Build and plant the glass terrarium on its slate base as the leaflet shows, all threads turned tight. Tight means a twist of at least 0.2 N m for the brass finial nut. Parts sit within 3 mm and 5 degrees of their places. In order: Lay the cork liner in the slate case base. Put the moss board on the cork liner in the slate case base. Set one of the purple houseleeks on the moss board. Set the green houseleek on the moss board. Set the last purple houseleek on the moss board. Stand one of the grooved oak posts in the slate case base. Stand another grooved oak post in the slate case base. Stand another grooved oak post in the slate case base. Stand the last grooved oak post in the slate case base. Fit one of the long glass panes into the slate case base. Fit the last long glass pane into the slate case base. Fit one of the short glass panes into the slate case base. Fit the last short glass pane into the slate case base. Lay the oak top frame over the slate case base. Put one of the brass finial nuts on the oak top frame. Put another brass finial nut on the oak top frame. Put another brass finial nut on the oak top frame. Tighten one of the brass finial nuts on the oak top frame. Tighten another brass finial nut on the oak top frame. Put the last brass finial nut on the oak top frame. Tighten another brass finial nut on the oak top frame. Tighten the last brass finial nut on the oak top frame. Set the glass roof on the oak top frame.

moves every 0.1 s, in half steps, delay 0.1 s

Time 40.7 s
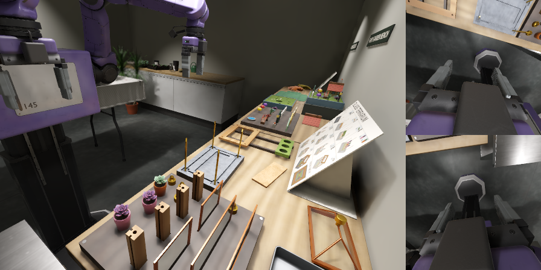C526 R410535353500600500454500411094e345481300 L490526440500600500454500411094e407464436

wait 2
R504500498500502498500
R512500497499506494500
R523502494499510488500
R533502491498516482500
R543502489498520478500
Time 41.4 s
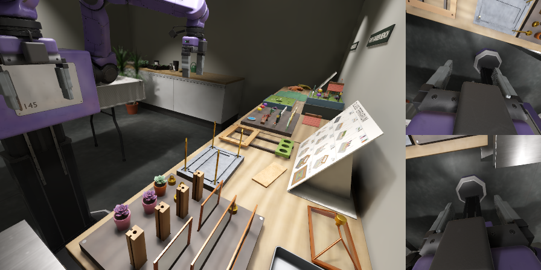C526 R411535353503600500452501412094e345481300 L490526440500600500454500411094e407464436

R554500488499526472500e494498499
R562496487502530466500e494498499
R572492486504534460500e490498499
R578488484507536456500e490502497
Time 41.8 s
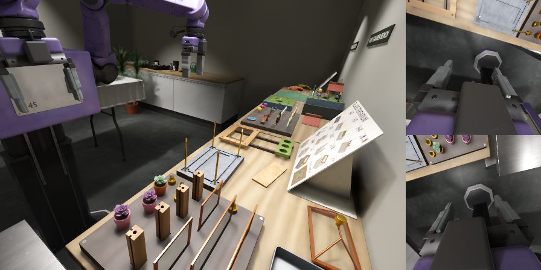C526 R419535351516599498442508419094e344481300 L490526440500600500454500411094e407464436

R586482485511538451500e490502497
R590474486516538447500e490502497
R594464490522540444500e488502495
R595456496530538441500e488504495
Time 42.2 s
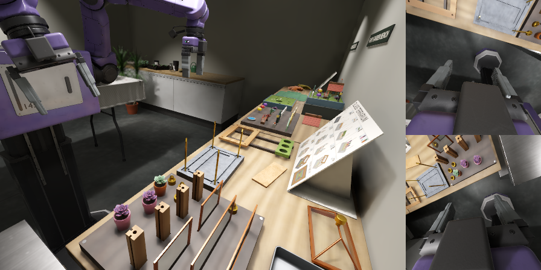C526 R432533348539592497431527433094e343481299 L490526440500600500454500411094e407464436

R592446502537536438500e488504495
R588438507545530438500e487504495
R581430517551524439500e487504495
R572426526559518442500e487504495
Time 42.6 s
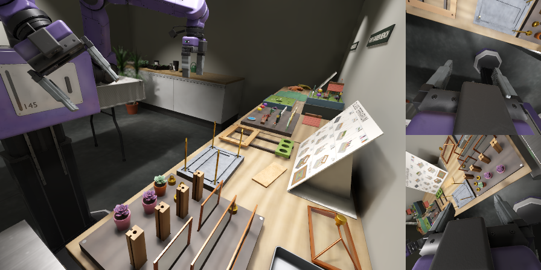C526 R447525348566575501433559455094e342482299 L490526440500600500454500411094e407464436

R560422537564510445500e487506495
R545420545570502451500e487506495
R528422555573492458500e487506493
R511426564574482466500e485506492
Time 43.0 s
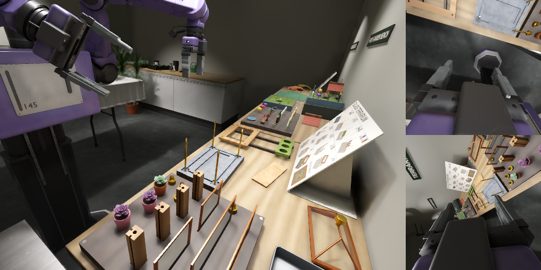C526 R457514353586549515453587484094e340482298 L490526440500600500454500411094e407464436

R492432572573472476500e487506493
R476442578572462486500e487506493
R455452582567452495500e487508493
R434462587556438502500e487512489
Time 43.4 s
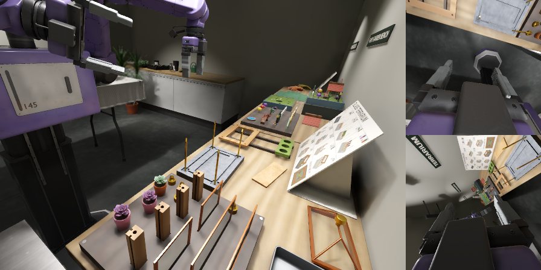C526 R458502363589524540468593516094e338483297 L490526440500600500454500411094e407464436

R410470589536426500500e490520485
R389486583511416495500e492526479
R372512567485412490500e494532477
R367542544467412490500e495534475
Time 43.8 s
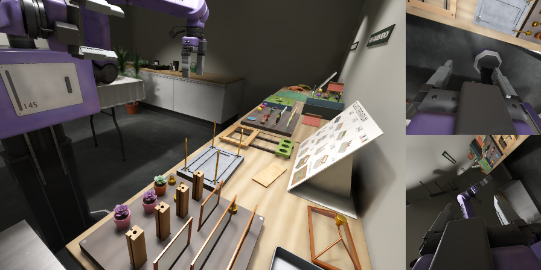C526 R446497377568510573461589525094e336485295 L490526440500600500454500411094e407464436

R368574516452418495500e497536475
R377600487441426502500e496534477
R390620454433438507500e494534479
R407630426425450510500e494532481
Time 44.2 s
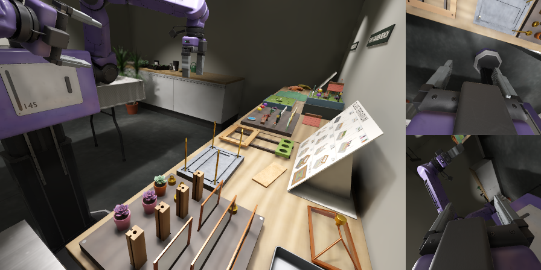C526 R425506382531525592461591488094e335491292 L490526440500600500454500411094e407464436

R426632402420462514500e494530483
R444626381416472513500e496528485
R460616365416482513500e495524487
R473602354418490511500e495522489
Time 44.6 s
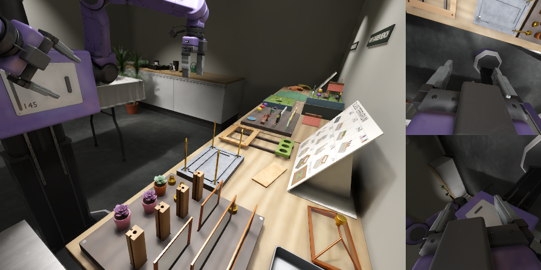C526 R412526369507562578464575444094e333496288 L490526440500600500454500411094e407464436

R482588351421496510500e493518491
R488570352425502508500e493518491
R493554358431506505500e495518493
R498538369437508503500e495516493
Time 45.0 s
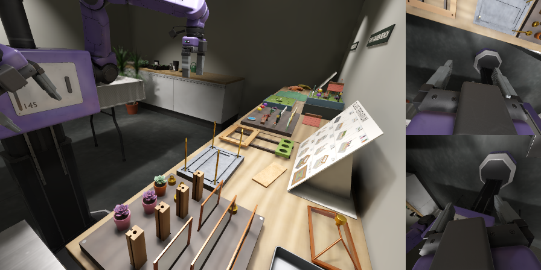C526 R408541346500589546463542417094e332500287 L490526440500600500454500411094e407464436

R501528381443510502500e496512496
R501518398452510501500e496510496
R501510416460508500500e496510496
R501504434470506499500
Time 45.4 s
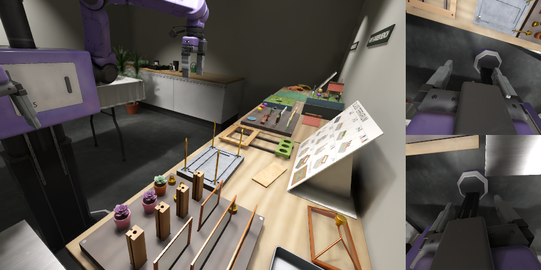C526 R407547327499599515458514410094e331502286 L490526440500600500454500411094e407464436

R501502454478504500500
R501500472
R499500488494502499500
hold
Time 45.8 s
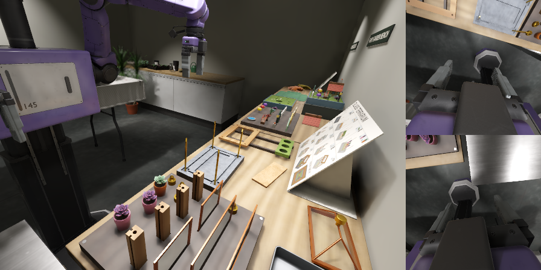C526 R407547318500600501455501411094e330503286 L490526440500600500454500411094e407464436

hold
R500500500
hold
hold
B500500504
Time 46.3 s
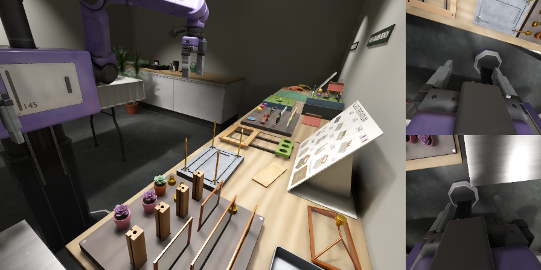C526 R407547317500600500455501411094e330503285 L490526440500600500454500411094e407464436

B500500513
B500500524
R502500502 L500500504 B500500535
B500500545
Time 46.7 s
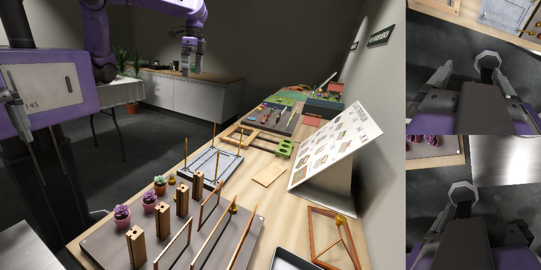C526 R411547320500600501458501409094e334503285 L489526446500600500458500409094e406464438

B500500554
R502498502 L500500504 B500500562
B500500568
B500500575
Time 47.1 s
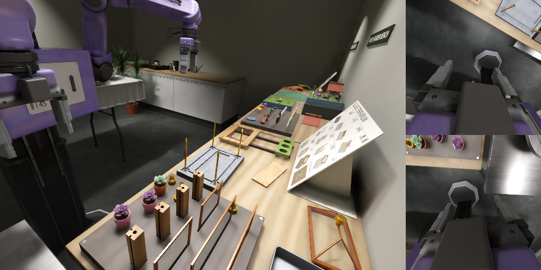C526 R426547331500600501473501404094e353503285 L483526468500600500473500404094e402464446

R500500504 B500500580
B500500584
R500500502 B500500585
L498500502 B500500586
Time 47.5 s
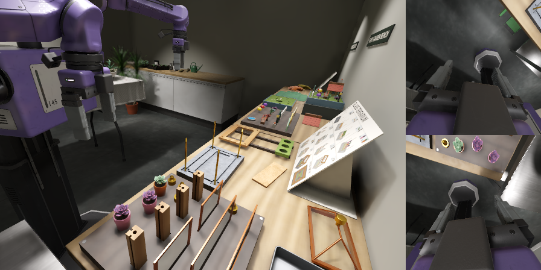C526 R443547352500600501495501400094e382503290 L467526498500600500495500400094e394464458

B500500586
B500500585
B500500582
B500500578
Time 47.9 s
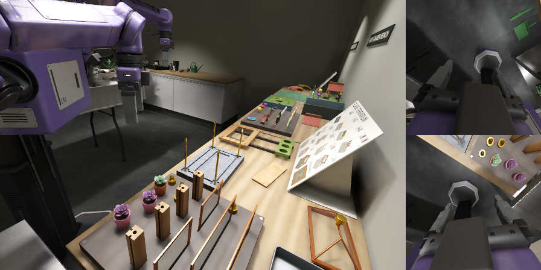C526 R456547377500600501519501402094e411503302 L444526525500600500519500402094e383464468

B500500572
B500500565
L500498498 B500500557
L502498498 B500500548
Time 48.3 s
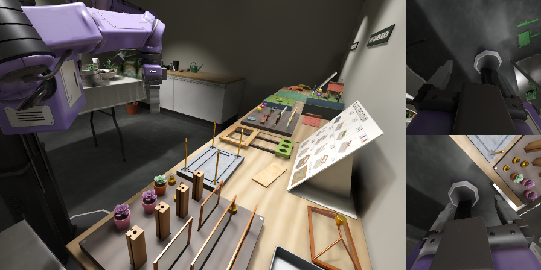C526 R461547400500600500538500408094e433503318 L421526542500600500538500408094e371464475

B500500539
R500500498 L502500498 B500500529
B500500518
R500500496 L502500498 B501500507
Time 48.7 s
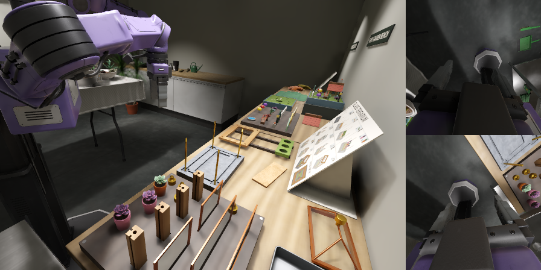C526 R462547412500600500548500412094e444503329 L407526549500600500548500412094e364464478

L502500496 B505500501
R500500496 B514500500
B525500500
B536500500
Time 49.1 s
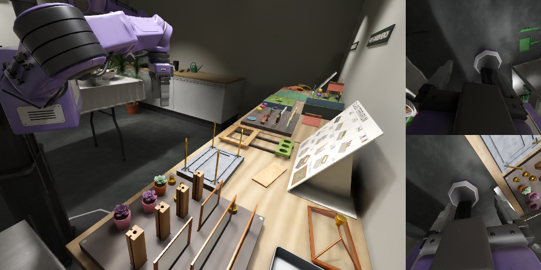C526 R464547413500600501548501413094e447503331 L409525550501600500548500412094e365464479

B546500500
B554500500
B561500500
B566500500
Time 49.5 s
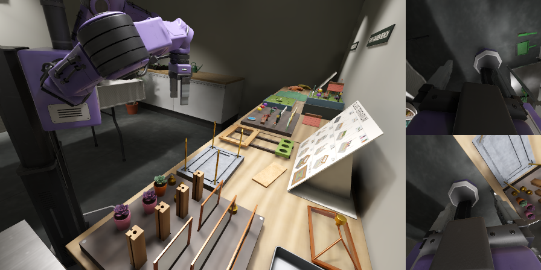C526 R482547423500600501548501413094e462503339 L426526560500600500548500412094e381464487

B570500500
B572500500
B573500500
B572500500
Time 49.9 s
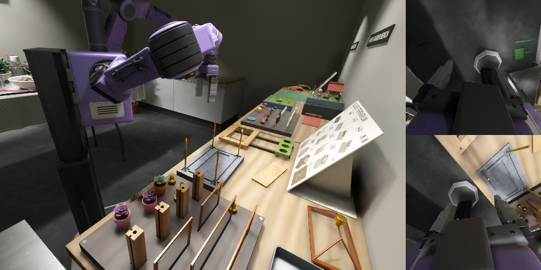C526 R507547436500600501548501413094e486503353 L451526574500600500548500412094e405464500

B569500500
B565500500
B559500500
B551500500
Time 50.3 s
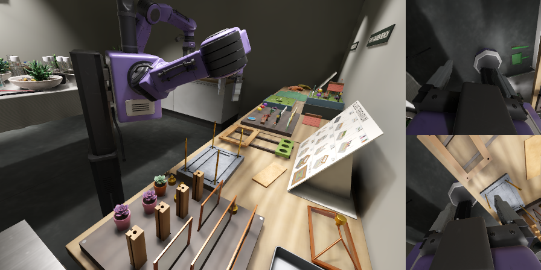C526 R531547450500600500548501412094e511503366 L476526587500600500548500412094e429464514

B542500500
B532500500
L494496497 B522500500
B511500500
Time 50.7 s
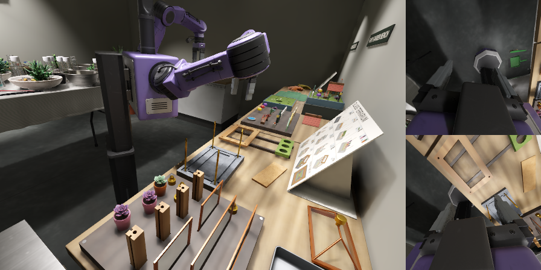C526 R546548458499600500548501412094e527503375 L490526595500600500548500412094e445464523

B503500497
B500500490
B499500480
R500500498 L502500498 B500500469
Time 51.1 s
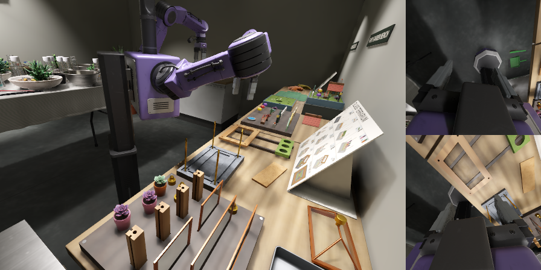C526 R546547457500600500547500412094e529503376 L493526595500600500547500412094e448464524

B500500460
L504500496 B500500451
B500500444
B500500436
